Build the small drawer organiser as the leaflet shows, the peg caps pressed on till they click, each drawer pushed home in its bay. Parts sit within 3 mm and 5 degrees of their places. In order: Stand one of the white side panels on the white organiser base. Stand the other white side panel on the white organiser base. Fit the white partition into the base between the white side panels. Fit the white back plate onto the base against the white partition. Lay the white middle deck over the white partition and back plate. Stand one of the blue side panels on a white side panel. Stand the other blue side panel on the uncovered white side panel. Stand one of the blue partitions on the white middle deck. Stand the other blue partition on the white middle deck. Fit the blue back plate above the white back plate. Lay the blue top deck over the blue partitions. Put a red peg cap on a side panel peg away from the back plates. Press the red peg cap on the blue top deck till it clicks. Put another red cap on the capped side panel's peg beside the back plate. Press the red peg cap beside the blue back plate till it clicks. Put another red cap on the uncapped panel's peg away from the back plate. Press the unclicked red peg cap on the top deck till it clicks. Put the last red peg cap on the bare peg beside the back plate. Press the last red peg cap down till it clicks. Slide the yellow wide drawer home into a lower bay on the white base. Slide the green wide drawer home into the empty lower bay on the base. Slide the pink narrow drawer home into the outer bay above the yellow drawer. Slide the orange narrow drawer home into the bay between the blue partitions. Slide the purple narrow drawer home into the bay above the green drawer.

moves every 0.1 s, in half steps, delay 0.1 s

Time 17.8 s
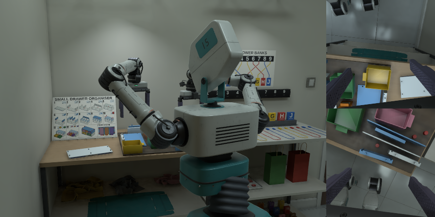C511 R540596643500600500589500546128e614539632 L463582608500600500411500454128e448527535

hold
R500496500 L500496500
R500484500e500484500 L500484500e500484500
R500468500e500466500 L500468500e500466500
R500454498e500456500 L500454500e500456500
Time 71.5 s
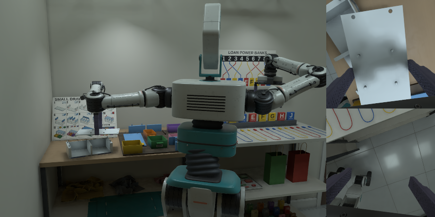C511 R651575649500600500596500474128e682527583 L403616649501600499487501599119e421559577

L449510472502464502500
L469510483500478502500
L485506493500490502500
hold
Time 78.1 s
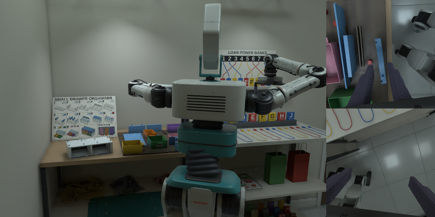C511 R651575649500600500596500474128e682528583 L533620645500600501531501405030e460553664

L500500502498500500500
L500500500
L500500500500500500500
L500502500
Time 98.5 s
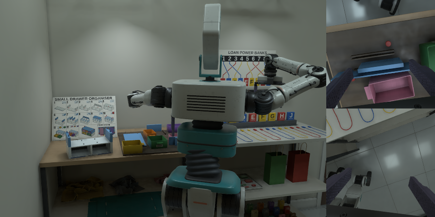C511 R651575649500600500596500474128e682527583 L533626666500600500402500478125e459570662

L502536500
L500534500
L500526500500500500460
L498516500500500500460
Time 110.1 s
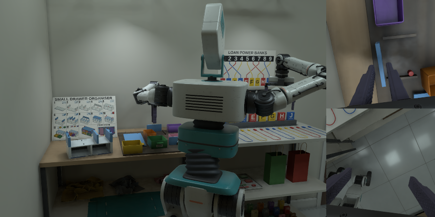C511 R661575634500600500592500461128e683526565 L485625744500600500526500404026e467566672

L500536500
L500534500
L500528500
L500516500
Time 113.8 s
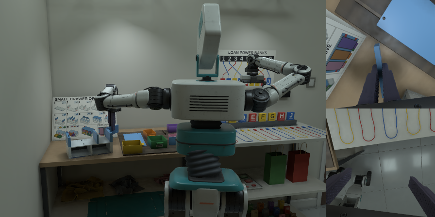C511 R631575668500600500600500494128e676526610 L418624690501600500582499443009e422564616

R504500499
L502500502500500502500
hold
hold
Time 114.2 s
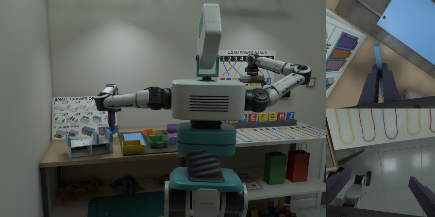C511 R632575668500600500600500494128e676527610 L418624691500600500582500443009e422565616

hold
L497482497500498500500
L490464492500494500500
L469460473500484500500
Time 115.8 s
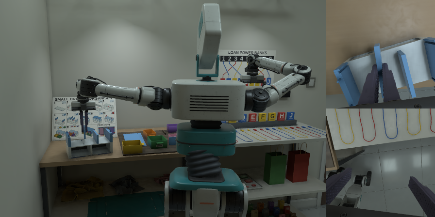C511 R632575668500600500600500494128e676526610 L388612634500600500594501535009e418538565

L499516459500484498500
L500514484
L499504496498498500500
hold
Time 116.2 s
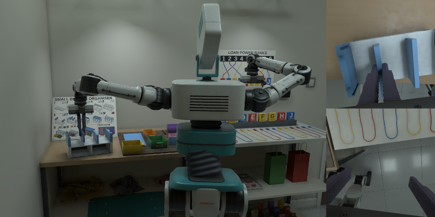C511 R632575668500600500600500494128e676526610 L388614628501600500591500542009e419537561

hold
L500506502
L500514502502500500500
L500516502
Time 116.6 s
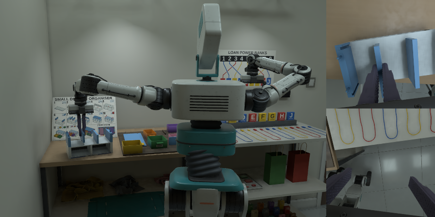C511 R632575668500600500600500494128e676526610 L388616628500600500591500542009e419537561

L502514502
L502514500
L500512500
hold
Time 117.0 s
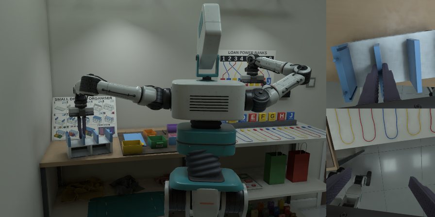C511 R632575668500600500600500494128e676526610 L388618628500600500591500542009e419537561

hold
hold
L500504500500500500513
hold
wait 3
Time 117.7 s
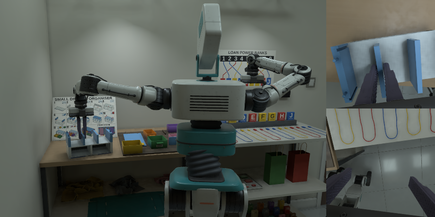C511 R632575668500600500600500494128e676526610 L388619628500600500591500542022e419537561

hold
L500490500
L500476500
L502458500500500500491
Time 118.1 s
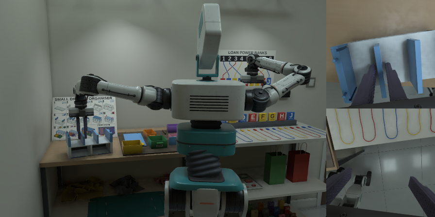C511 R632575668500600500600500494128e676526610 L388617628500600500591500542022e419537561

L506446501498502500500e503496495
L527446508498510500500e501502496
L560454517500520500500
L585466525500528500500
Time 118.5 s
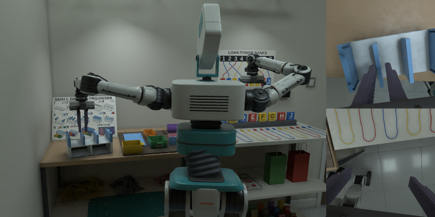C511 R632575668500600500600500494128e676527610 L391608629500600500592500539016e420536560

L598482528500532500500
L602494530498534500500
L602500530498536498500
L602502530500534498500
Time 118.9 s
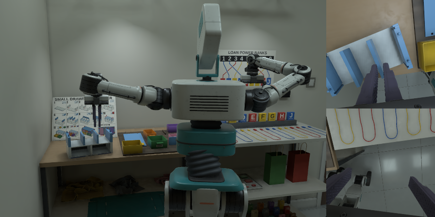C511 R632575668500600500600500494128e676526610 L414603636499600500599501513013e419536562

L602506530500534498500e484524533
L600508530500534498500
L599508532500534498500
L602510530498534498500
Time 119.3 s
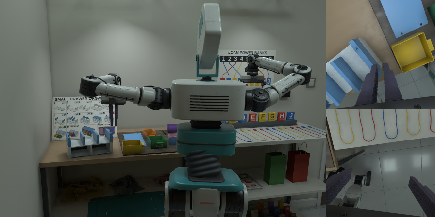C511 R632575668500600500600500494128e676526610 L436604642499600500599501487013e416541572

L602510530500534498500
L602508530500534498500
L602508530500534498500
L602510530500534500500
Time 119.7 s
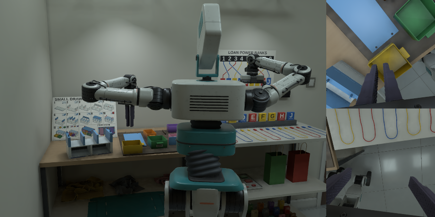C511 R632575668500600500600500494128e676526610 L458606649500600500592500462013e414553592

L602510530500534500500
L602508530500534498500e542554618
L602508530498534498500e548530609
L602508530500534500500e555506604
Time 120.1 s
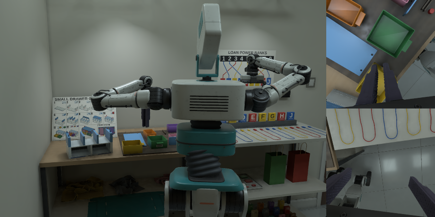C511 R632575668500600500600500494128e676527610 L478608654500600500581500442013e420564612

L602510530500534498500e556490592
L600510530500534498500e556476582
L598510530500534498500e563470577
L596512529500532498500e567482570
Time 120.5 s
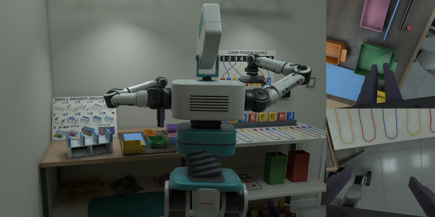C511 R632575668500600500600500494128e676526610 L502610661499600500561500421013e437561638

L594514529500532498500
L593516526500532498500
L589520526500530498500
L585526525502528498500
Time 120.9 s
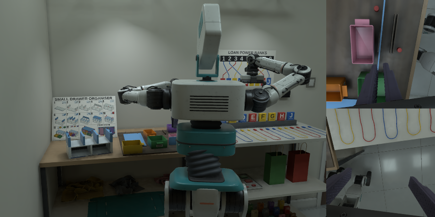C511 R632575668500600500600500494128e676527610 L523613667499600499540499408013e454561651

L579534523502526498500
L562536518500520498500
L536536512500512498500
L517528506502506498500
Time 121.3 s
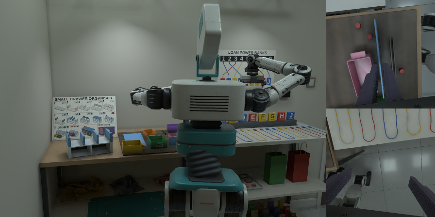C511 R632575668500600500600500494128e676527610 L538620672500600499524499403013e466565656

hold
hold
L500500500500500500500
hold
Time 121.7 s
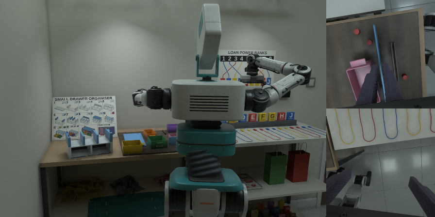C511 R632575668500600500600500494128e676527610 L539623672500600500522500402013e467566656

hold
L498510500
L498522500
L498534500
L498538500
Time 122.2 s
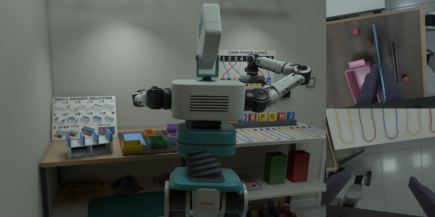C511 R632575668500600500600500494128e676527610 L539627672500600500522500402013e466568655

L498532500
L500526500
L500514500
hold
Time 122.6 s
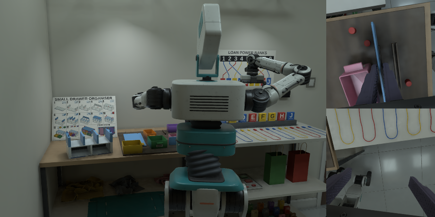C511 R632575668500600500600500494128e676527610 L539633672500600500522500402013e466570655

hold
L500500500500500500487
hold
hold
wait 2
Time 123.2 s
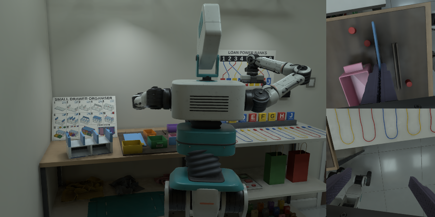C511 R632575668500600500600500494128e676527610 L539633672500600500522500402002e466570655

hold
L500492500
L500476500
L494454499
L482434496
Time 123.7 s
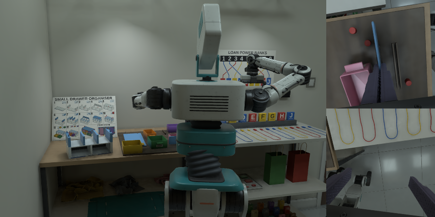C511 R632575668500600500600500494128e676527610 L539630672500600500522500402002e466568655

L460428493498498500500
L435432490
L415444486500496500500e425448467
L406458481500496502500e414452455
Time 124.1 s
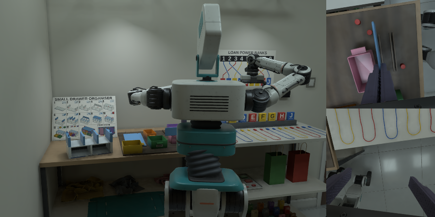C511 R632575668500600500600500494128e676527610 L528615670501600500523500403002e454559651

L402466481498496502500
L399474482498496502500
L398480482500496502500
L398482480500496502500
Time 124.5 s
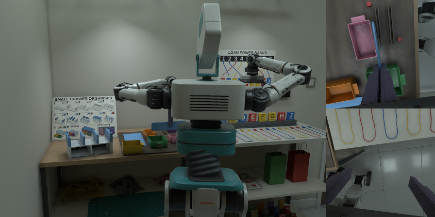C511 R632575668500600500600500494128e676526610 L506608667500600500526500404002e436555637

L398484480500496500500
L396486481498496500500
L396488481498496502500
L398488482500496502500
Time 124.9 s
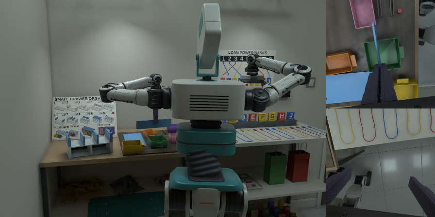C511 R632575668500600500600500494128e676526610 L484604662501600500529500404002e422554618

L398486482500496502500
L398486482500494502500
L398486482
L396486481500496502500
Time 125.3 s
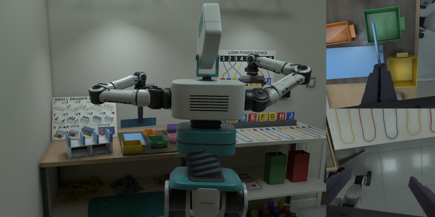C511 R632575668500600500600500494128e676526610 L461601658501600500533500406002e415553599

L396486479500496502500
L398486482500496502500
L398486482500496500500
L399488482500494500500
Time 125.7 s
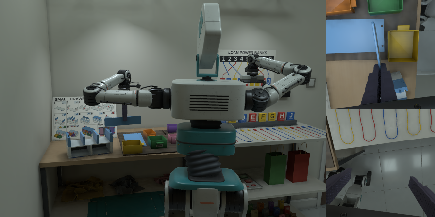C511 R632575668500600500600500494128e676526610 L438598654501600500535499406002e414552585

L399490482e498504463
L401492483500496502500
L403494483500496502500
L406498481500496502500
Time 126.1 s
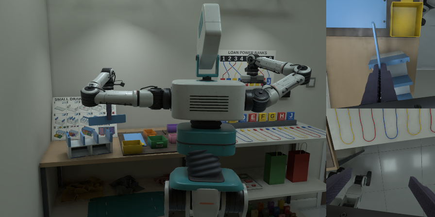C511 R632575668500600500600500494128e676527610 L416596651501600500539499408002e414552579

L410506482502496502500
L413514485502496502500
L431524489
L459530493500498502500
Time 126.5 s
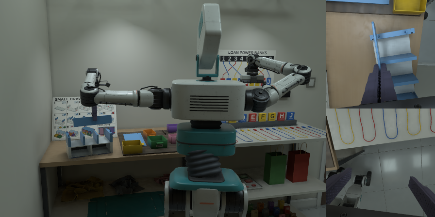C511 R632575668500600500600500494128e676527610 L397598647501600500541500409002e414551577

L480524498
L492510498
L500502500
hold
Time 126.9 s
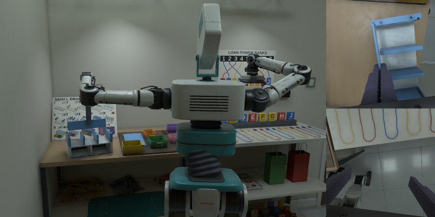C511 R632575668500600500600500494128e676527610 L393602646500600500542500409002e414551576

hold
hold
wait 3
L500508502
L498516502
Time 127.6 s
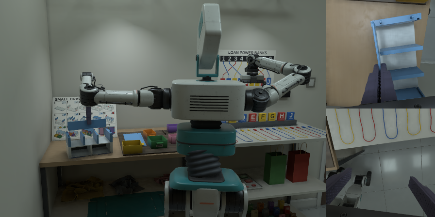C511 R632575668500600500600500494128e676526610 L393603646500600500542500409002e414551576

L498520502
L500520500
L500524500
L500532500
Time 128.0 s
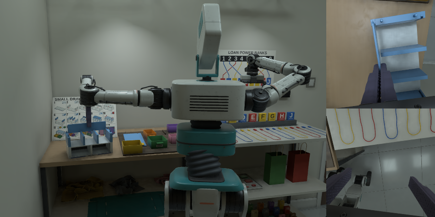C511 R632575668500600500600500494128e676526610 L393608647500600500542500409002e414551575

L500538500
L500542500e498508498
L500538500
L500530500
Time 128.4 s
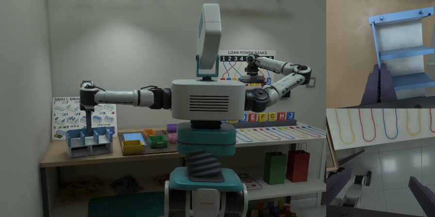C511 R632575668500600500600500494128e676526610 L393617647500600500542500409002e414552575

L500518500
hold
hold
hold
L500506500498500500513
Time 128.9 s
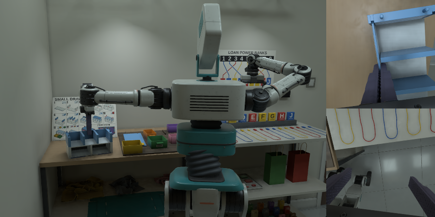C511 R632575668500600500600500494128e676526610 L393618647500600500542500409002e414552575

hold
hold
hold
hold
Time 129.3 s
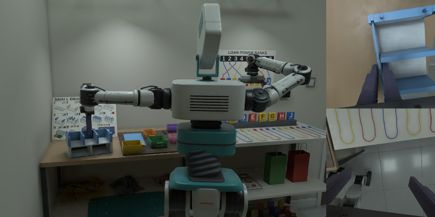C511 R632575668500600500600500494128e676527610 L393619647500600499542499409015e414552575

hold
L500490500
L500474500
L502458502500502500540
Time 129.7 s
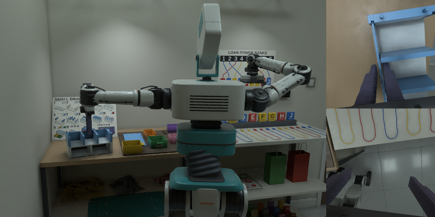C511 R632575668500600500600500494128e676526610 L393616647500600499542499409015e414552575

L507448504500506500540
L524450511500518502540
L548458523500538502540
L567470531500554502540
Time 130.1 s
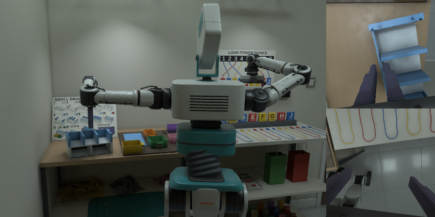C511 R632575668500600500600500494128e676526610 L398606649499600500527500404039e414551577

L577484533500562502540
L580494536500566502540
L582498536500566500540
L582500538500564500531
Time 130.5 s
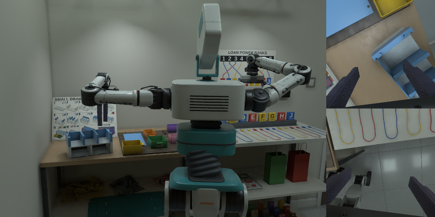C511 R632575668500600500600500494128e676526610 L416604657497600500479500402117e414552583

L582500538500564500500
L582500538500566500500
L582500536500566500500
L580502536502564500500
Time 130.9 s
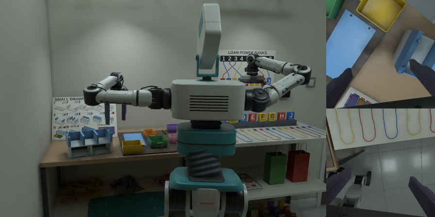C511 R632575668500600500600500494128e676526610 L434604665497600502434499425128e415553594

L580508536502564500500
L578522536502562500500
L572542534502556500500
L558560527502544500500e509508535
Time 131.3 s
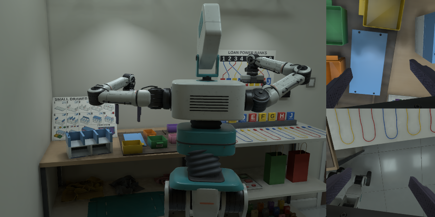C511 R632575668500600500600500494128e676526610 L451609673497600504407499462128e417556605

L539572519500530500500e504506519
L522568511500518498500
L509554504502508498500
L502534500
